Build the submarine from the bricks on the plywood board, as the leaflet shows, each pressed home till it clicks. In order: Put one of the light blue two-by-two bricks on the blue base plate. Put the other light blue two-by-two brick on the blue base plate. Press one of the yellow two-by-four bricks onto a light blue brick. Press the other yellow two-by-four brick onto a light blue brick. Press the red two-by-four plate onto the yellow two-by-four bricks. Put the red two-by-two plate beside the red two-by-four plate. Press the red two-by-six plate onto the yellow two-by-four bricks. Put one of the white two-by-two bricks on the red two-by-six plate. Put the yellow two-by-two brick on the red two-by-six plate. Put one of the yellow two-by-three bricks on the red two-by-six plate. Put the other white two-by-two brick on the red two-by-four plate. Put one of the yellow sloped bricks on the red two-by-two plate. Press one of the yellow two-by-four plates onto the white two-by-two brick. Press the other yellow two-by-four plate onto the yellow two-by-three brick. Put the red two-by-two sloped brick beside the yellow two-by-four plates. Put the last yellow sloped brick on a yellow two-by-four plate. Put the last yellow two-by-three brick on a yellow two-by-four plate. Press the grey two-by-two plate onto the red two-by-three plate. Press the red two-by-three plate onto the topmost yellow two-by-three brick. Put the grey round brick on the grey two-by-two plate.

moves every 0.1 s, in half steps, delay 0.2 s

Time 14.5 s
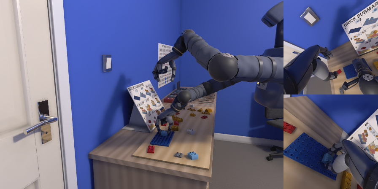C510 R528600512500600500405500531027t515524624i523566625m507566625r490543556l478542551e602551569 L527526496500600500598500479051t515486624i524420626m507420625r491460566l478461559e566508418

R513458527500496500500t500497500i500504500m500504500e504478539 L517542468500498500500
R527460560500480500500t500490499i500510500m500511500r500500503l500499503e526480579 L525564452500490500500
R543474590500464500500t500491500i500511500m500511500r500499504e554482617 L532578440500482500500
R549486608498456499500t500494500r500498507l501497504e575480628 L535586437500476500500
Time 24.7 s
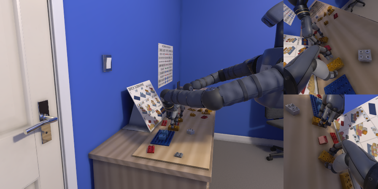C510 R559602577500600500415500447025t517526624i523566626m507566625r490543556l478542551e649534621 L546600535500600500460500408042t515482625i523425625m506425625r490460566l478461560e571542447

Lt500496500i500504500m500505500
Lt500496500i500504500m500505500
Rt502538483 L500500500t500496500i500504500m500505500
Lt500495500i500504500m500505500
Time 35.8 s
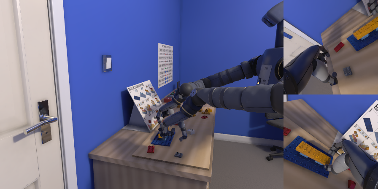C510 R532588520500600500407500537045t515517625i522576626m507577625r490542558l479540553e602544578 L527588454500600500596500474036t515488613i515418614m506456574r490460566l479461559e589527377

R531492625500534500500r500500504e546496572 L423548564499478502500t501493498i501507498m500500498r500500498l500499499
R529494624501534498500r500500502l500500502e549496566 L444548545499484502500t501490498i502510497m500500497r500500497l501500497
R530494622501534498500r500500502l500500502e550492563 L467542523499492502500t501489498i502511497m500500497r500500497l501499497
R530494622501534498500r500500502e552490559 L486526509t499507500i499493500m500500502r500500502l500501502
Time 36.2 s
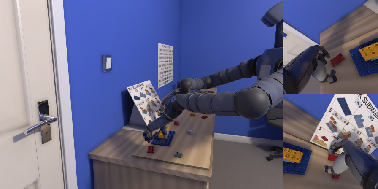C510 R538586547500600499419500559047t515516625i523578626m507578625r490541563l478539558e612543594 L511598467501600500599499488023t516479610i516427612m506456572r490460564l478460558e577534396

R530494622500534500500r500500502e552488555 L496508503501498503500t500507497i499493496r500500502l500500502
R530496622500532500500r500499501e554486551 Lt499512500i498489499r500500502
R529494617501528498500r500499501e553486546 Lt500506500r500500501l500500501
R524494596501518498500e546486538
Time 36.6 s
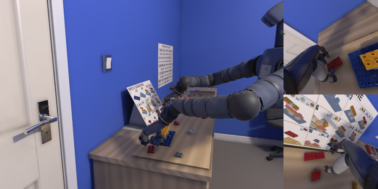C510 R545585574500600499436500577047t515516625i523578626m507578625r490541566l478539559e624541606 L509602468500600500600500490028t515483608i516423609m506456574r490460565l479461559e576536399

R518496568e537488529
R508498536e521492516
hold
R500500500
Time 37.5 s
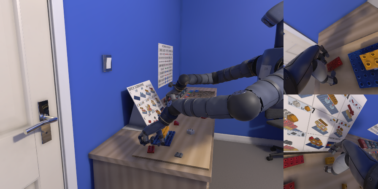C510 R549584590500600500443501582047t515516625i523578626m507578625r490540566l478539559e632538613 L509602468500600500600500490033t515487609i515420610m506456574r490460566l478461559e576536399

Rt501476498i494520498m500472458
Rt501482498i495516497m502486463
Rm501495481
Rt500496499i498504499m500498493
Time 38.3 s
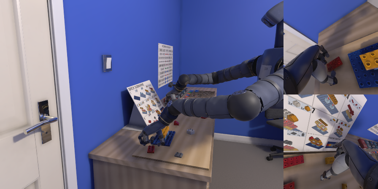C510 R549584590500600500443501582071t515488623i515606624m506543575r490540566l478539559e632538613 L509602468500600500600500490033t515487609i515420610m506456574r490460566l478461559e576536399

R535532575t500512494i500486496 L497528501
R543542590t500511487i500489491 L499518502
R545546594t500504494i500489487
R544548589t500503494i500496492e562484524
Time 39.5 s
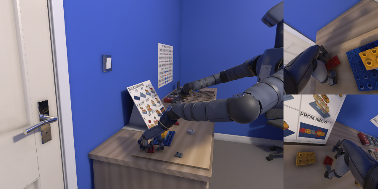C510 R563602620500600499443501582028t515517610i516576611m506544573r490540565l479539558e654536621 L508607469499600500600501490033t515487609i515420610m506456574r490460566l478461559e577539400

Rl500500501 Li501504497
Lt501496499i501503499
Lt501495500i501505500
Rr499500500 L500500500
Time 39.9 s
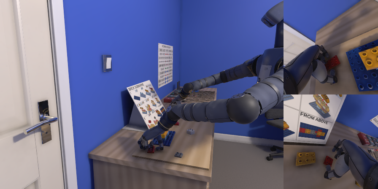C510 R563602620500600500443501582033t515514610i515580611m506544574r491540566l479539559e654536621 L508608468500600500600500490027t516482606i516423608m506456574r490460566l478461559e577539400

Li500505500
Li500505500
Lt500499500i500505500
Lt500502500i501505500
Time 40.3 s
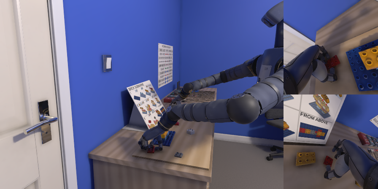C510 R563602620500600500443501582033t515514610i515580611m506544574r490540566l479539560e654536621 L508608468500600500600500490020t517478607i517428608m506456574r490460566l478461559e577539400

Lt499504500i500505500
Li501505500
Li501505500
Li501505500
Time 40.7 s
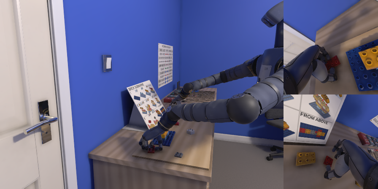C510 R563602620500600500443501582033t515514610i515580611m506544574r490540566l479539560e654536621 L508608468500600500600500490019t517480607i517434608m506456574r490460566l478461559e577539400

Li500505500
Lt500496499i500503498
Lt501491498i501506496m500500497r500500497l501500497
Lt501487497i502509495
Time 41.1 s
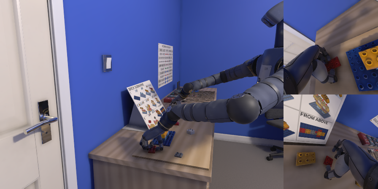C510 R563602620500600500443501582033t515514610i515580611m506544574r490540566l479539560e654536621 L508608468500600500600500490019t516481607i518438608m506456574r490460566l478461559e577539400

Lt501490497i502510495m500500497r500500497
Li502512494m500500497r500500497l501499497
L497500501t500492496m500500497r500500497
R502504496 L499478502500502500500m500500497
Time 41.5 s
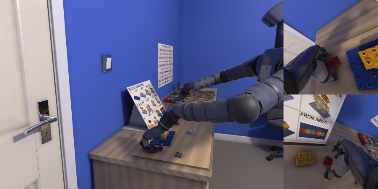C510 R563602619500600500443500582033t515514610i515580611m506544574r490540566l479539560e654536621 L509608468500600500600500490016t517477608i518435609m506456571r490460563l479461557e577539400

R506508492502498501500 L502452505500508500500m500500497r500500497l500500498
R506514492 L509442518500528500500
R502522496 L519448533501550498500m500500497r500499497l500500498e497464485
R500524500 L524460544504562497500e497468489
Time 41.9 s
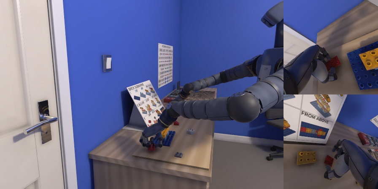C510 R564603619500600500442500581033t515514610i515580611m506544574r490540566l479539560e654537621 L509601469500600500599500485016t518477608i517435609m506456567r490460559l479460554e576536398

R500518500 L525468552504566497500m500500497l500499499e495474497
R500510500 L527474555504568497500
L528478558504566497500t498493495m500499498r499499499l500499499
L527482560504566497500
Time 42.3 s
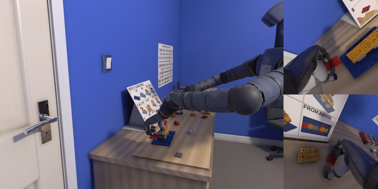C510 R564607618500600500442499582033t515514609i515580610m506544574r490540566l479539560e654538621 L514593479502600501581500442016t518477608i517435609m506456564r490459557l479460552e575530398

Rt500499500 L527484560504566497500
L528486558502566496500r500498499l500499499
L530486559502566496500
L529488561502566496500
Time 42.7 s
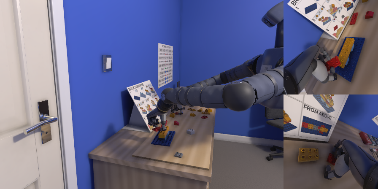C510 R564607618500600500442499582033t515514609i515580610m506544574r490540566l479539560e654538621 L521589492505600502544500410016t517477608i517435609m506455562r490458557l478459551e572530406

L529494561499566497500
L529502561499566497500
L526508557499562497500e489502594
Ri500501501 L519526542499540497500e497504571
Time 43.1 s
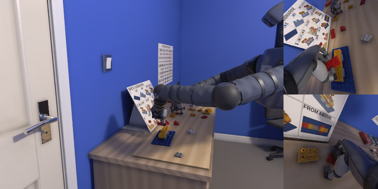C510 R564607619499600501442499582034t515513609i515580610m506544574r490540566l479539560e654538621 L527587505507600499496500400016t517477608i517435609m506455562r490457556l478458551e568533423

Rt500500501 L510542524
L505536507500502500500
hold
hold
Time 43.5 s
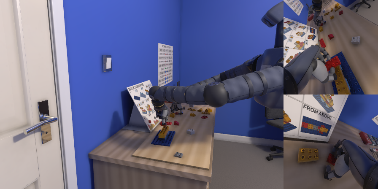C510 R564607619499600501442499582034t515513609i515580610m506544574r490540566l479539560e654538621 L531593513509600497472500404016t517477608i517435609m506455562r490457556l478458551e568536433

hold
hold
Ri500502501 Lt497493495
hold
Ri500502500 L497502501
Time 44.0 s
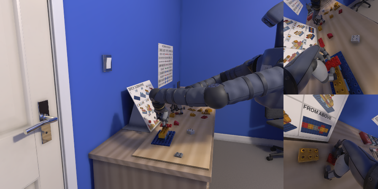C510 R564607618499600501442499582033t515514609i515580610m506544574r490540566l479539560e654538621 L531593512508600497472500404016t517477608i517435609m506455562r490457556l478458550e568536433

hold
L499500502
Rt500499501 L499500502
hold
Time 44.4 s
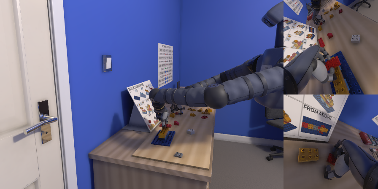C510 R564607618500600500442499582033t515514609i515581610m506544574r490540566l479539560e654538621 L531593513508600497472500404016t516476608i517435609m506455562r490457556l478458550e568536433

hold
L496502498500498500500
L496506498500496500500
Ri500501501 L498512499
L499512502
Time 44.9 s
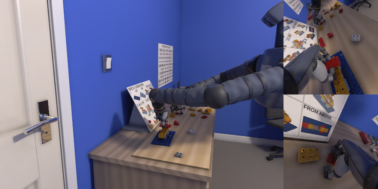C510 R564607618500600500442500581034t515514609i515581610m506544574r490540566l479539560e654538621 L530594512508600498473500404016t516476608i517435609m506455562r490457556l478458550e568536433

Rt500498501 L503508504
L503502504
L497502505
Rt501498500 L494502503
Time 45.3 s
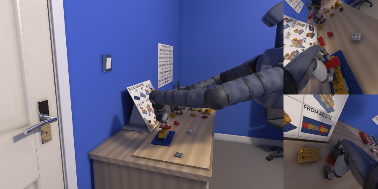C510 R564607618500600500442499582034t515513610i515581610m506544574r490540566l479539560e654538621 L530595512508600498474500403016t516476608i517435609m506455562r490457556l478458550e568537433

L494502499
Ri499500500 L497502494
R501506498 L502502492
Rt501499501i499501501 L506502497
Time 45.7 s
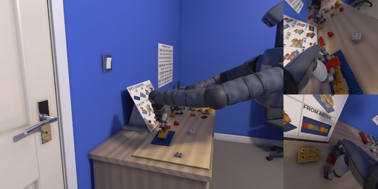C510 R564607619499600500442499581034t515513609i515580610m506544574r490540566l479539560e654538621 L530595512508600498474500404016t516476608i517435609m506455562r490457556l478458550e568537433

Rt502499501 L505502503
L503504506
hold
Rt502499500
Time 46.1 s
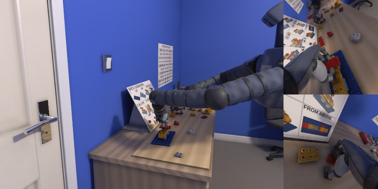C510 R564607618499600501442499581034t516513609i515581611m506544574r490540566l479539560e654538621 L530595512508600498474500403016t515476607i517435609m506455562r490457556l478458550e568537433

hold
Rt503499500
L503502504t499496499i501508497
L503500504t500499500i500501500
L501498503t500502500i500499500
Lt500503500i500497500
L501494503501500503500t500505499i500496499
Ri499500500 L502484501504500514500t498506499i499492499m500501502r500501502l500501501
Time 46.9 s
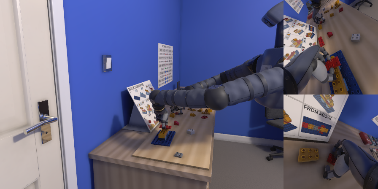C510 R564607618499600501442499581035t518513609i515581611m506544574r490540566l479539560e654538621 L531595512508600498474500404018t515478608i517433609m506455562r490457556l478458550e568537433

Ri499500500 L503480499505500516500t500503499i499494499m500501506r500502504l500501503
Ri499500500 L501488498t501499499r500503505l501502506
Ri500499500 Lm500500506r500501506l501501504
L499500502500500500500m500500506
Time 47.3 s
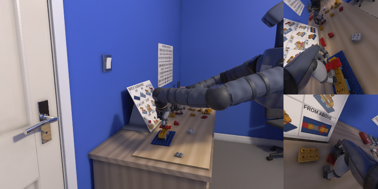C510 R564607618499600501442499581035t518513609i515581610m506544574r490540566l479539560e654538621 L531592512500600500474500404026t515482607i516426608m506456567r490459559l478459553e568536428

Lt501499500m500500505r500500504l501502503
Lm500500504r500500502
Rt500500501 L498500499t501493500i501508500r500501503l500501503
L492500498t501489500i501512500
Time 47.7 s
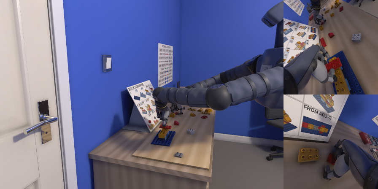C510 R564607618499600500442499581035t518513609i515581610m506544574r490540566l479539560e654538621 L531592512500600500474500404024t516480606i516426608m506456573r490459564l479461557e568536428

L490502497t501489500r500500501l500499501
Lt500500499i500501499
Rt500501500 Lt500505500i501503500
L500500500t500498500i500502500
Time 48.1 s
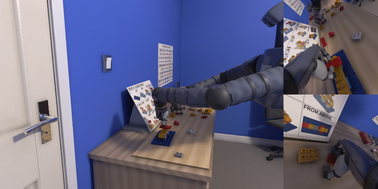C510 R564607618500600500442500581034t518513609i515581610m506544574r490540566l479539560e654538621 L530592512500600500474500404008t517470606i518437608m506456574r490460566l479461559e568536428

Lt500501500i501504499m500500499
Rt499500500 Lt500499500i500501500m500501500
L499504502t501497500m500500501
L499514502m500500501
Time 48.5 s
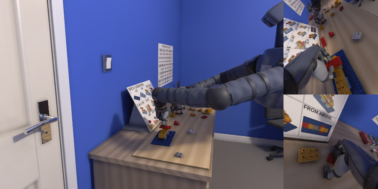C510 R564607618500600500442499581034t518513609i515581610m506544574r490540566l479539560e654538621 L530592512500600500474500404010t517472606i518439607m506457574r490460566l479461559e568536428

L500524500
L500530500t500498498i500504498m500500499r500500499
L498534499t500495498i501507498m500500497r500500497l500500497
L499528497t500493498i501509497l501500497
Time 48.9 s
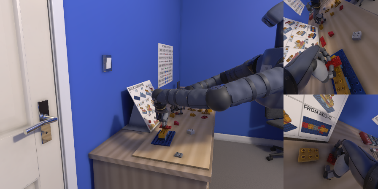C510 R564607618499600500442499582034t517513609i515581610m506544574r490540566l479539560e654538621 L530595512500600501474501404005t518468605i518439606m506457574r490460566l479461559e569538429

L499520497t500493499m500500497r500500497
L498510495i501506499m500500497r500500497l501499498
L499504493t499498501i500503500m500500497l500500498e499494493
Lt499501502i500501501m500500497r500500497l500500498e499492493
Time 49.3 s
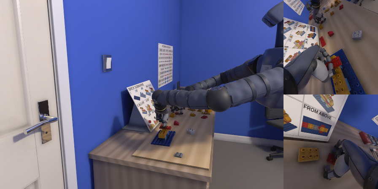C510 R564607618499600500442499582034t517513609i515580610m506544574r490540566l479539560e654538621 L530595513500600500474500404000t519462603i519443605m506457570r490460562l479461556e569538429

L499502497t499507504i498491505m500500505r500500502l500500502
Li498490505r500501503l500500503
Ri500500501 Lt499509504i498489505
Li499496501r500500502
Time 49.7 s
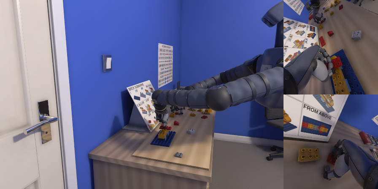C510 R564607618499600500442499582034t517513609i515580610m506544574r490540566l479539560e654538621 L530595512500600500474500404000t518463605i518440607m507457573r490460563l479460556e568537429

R498500499t499501501 L498502499t499508503i500501499r500500502l500500502
L498502499i500503499
Lr500499501
Rt499500500 Lt499506503r500499501
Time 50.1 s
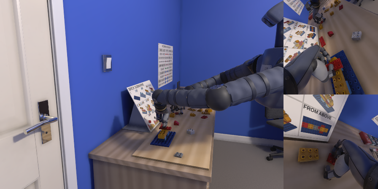C510 R564607618500600500442499582034t516513610i515580611m506544574r490540566l479539560e654538621 L530595513500600500474500404005t518467605i518437608m506457574r490461565l479461559e568537429

hold
Rt499500499i500500499 Lt500506502i500498499
Rt500505497i501496497 L503490490t499517503i499490499
R500504500 L511468479t498524501i498485499
Rt501505498i501496498 L531458458t496520500
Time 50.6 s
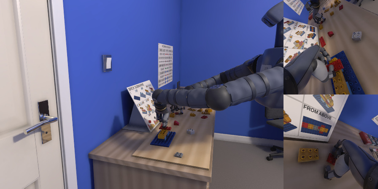C510 R564607618500600500442500582032t516514609i515579610m506544574r490540566l479539560e654538621 L531594512500600500474500404012t517473608i518435608m506457574r490460566l479460559e568536428

Rt501503499i501496499 L556468432t499504498i499493500
Rt501505500i501495500 L573480414t501496499e527488385
Rt500504500i500495500 L578488408t502494498e537486384
R498498499i500495500 L578494408e546490391
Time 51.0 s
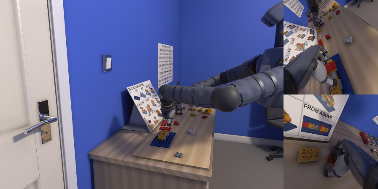C510 R564608618500600500442500581024t517520607i517573608m506544574r490540566l479539560e654538621 L541587499499600500474500403032t515487608i516423607m506457574r490460566l479460559e571533408

Ri500495500 L578496408e554490397
Rt501501500i501495500 L578494408t500499500e561486401
Rt501503500i501495500 L579494406e568482405
Rt501504500i501495500 L578496408e575478410
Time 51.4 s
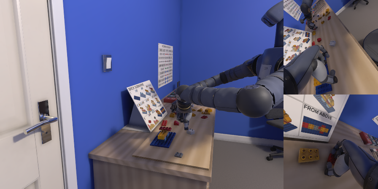C510 R564607618500600500442500581018t517523607i517567608m506544574r490540566l479539560e653538621 L558586479499600500474500403029t516484607i516423607m506457574r490460566l479460559e583530385

Rt500500499i500499499 L575496410
Rt500503498i501496498m500500499r500500499l500500499 L564496423
Rm500500497r500501498l500500498 L549496442
Rt500505499i500495499r500500497l500500497 L529498466
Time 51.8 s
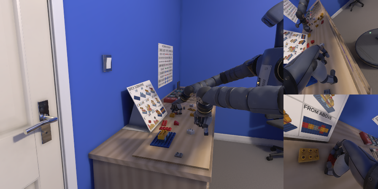C510 R564607618500600500442500581016t517524607i518566608m506544574r490540566l479539560e654538621 L574585460499600500474500403028t516483607i516423607m506457574r490460566l479460559e600525368

Ri500494498m500500497 L512500486
Rt500505498i501493497m500500497r500500497l501501498
Rt500506498i501492497m500500497l501501498
hold
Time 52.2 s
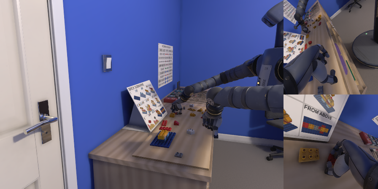C510 R564607618500600500442500581016t517525607i517567608m506544570r490540562l479539557e654538621 L578584455500600500474500404028t516483607i516423607m506457574r490460566l479460559e605523364

Rt500507497i501491496m500500498r500501498l500500498 Lt500501501i500499502m500500501
Lt501505509i501492511m499498513
Rt501509496i502490495m500500498r500501498l500501498 Lt501515516i503482517m498483537
Lt499524515i503476514m499460548
Rt500510496i502488495m500500498r500501498 Lt497523508i506484507m501445536
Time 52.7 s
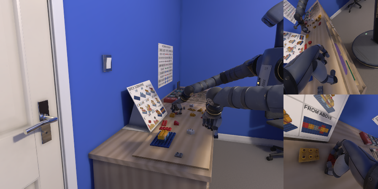C510 R564607618500600500442500581016t517525607i517566608m506544567r490541560l478540554e654538621 L578584455500600500474500404034t517486612i516417615m506457582r490460566l479460559e605523364

Lt500515501i506494501m502456515
Rt500511495i502487494m500501498l500500499 Lt499506499i504497499m501472502
Li502497499m500487500
Rt501512495i503486493m500501498r500501498l500500499
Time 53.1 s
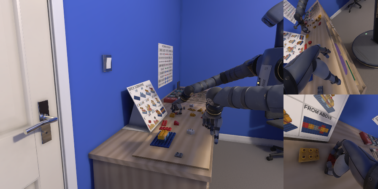C510 R564607618500600500442500581016t517525607i517566608m506544565r490542558l478541553e654538621 L578584455500600500474500404096t516511623i523397625m506403625r490460566l479460559e605523364

R500498500 Lt500495501i500506501m500505500
R497474489 Lt500489501i500515501m500512500
R490450472 Lt500485501i500514501
R478446434499492502500 Lt500487500i500511500m500512500
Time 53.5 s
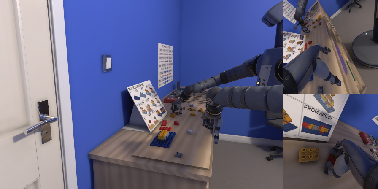C510 R564606618500600500442500582016t517525607i518566608m506545563r490543556l478541552e654537621 L578584455500600500474500404096t515509624i523398625m506397626r490460566l479460559e605523364

R468456397499484502500 Lt500488500i500511500m500512500
R463470378500478500500t500513494m500500499l500501499e442516476 Lt500494500i500510500m500512500
R460480375500476500500e435518470 Lt500493500i500504500m500505500
R459484376500476500500e433520464 Lt500495500i500503500m500505500
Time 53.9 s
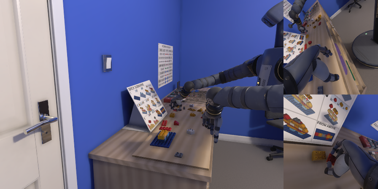C510 R558596601499600500436499577016t517525607i518566608m506545563r490543556l478541552e645539618 L578584455500600500474500404064t515493624i523415626m506413626r490460566l479460559e605523364

R459484376497476501500e431520459
R460484375497474501500e430518454 Lt500496500i500504500m500504500r500500499
R462484376499474502500e428514448 Lt500499500i500501500m500501500r499500500
R462484376499476502500e429512442
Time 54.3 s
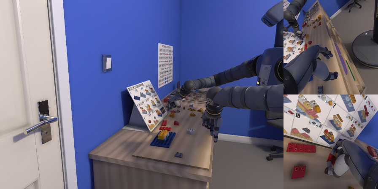C510 R550592574499600499423500563016t517525607i518566608m506545562r490543556l478542551e630543609 L578584455500600500474500404053t515487624i523419626m506419626r490460566l479460559e605523364

R462486376497476501500e430510436
R460484375497474501500e431506429
R459486376499476502500e434502424
R461490377499478502500e437500419
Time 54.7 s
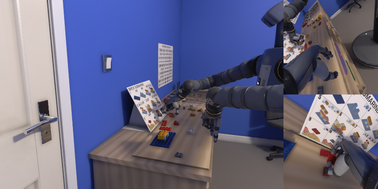C510 R541589547498600498412500548016t517525607i518566608m506545562r490543556l478542551e615545595 L578584455500600500474500404051t515486624i523420626m506420626r490460566l478460559e605523364

R464496384498482499500e445500416
R473514413e464508431
R483528446499498502500e481512454
R494524477e495512479
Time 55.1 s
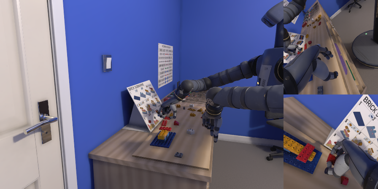C510 R533587521499600497406500534016t517525607i518566608m506545562r490543556l478542551e603545578 L578584455500600500474500404051t515486624i523420626m506420626r490460566l478460559e605523364

hold
hold
hold
hold
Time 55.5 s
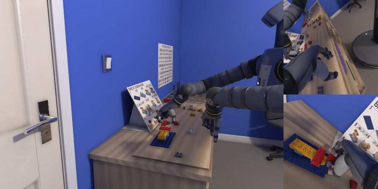C510 R531591516498600497406500534016t517525607i518566608m506545562r490543556l478542551e603547576 L578584455500600500474500404051t515486624i523420626m506420626r490460566l478460559e605523364

hold
hold
L503500499
hold
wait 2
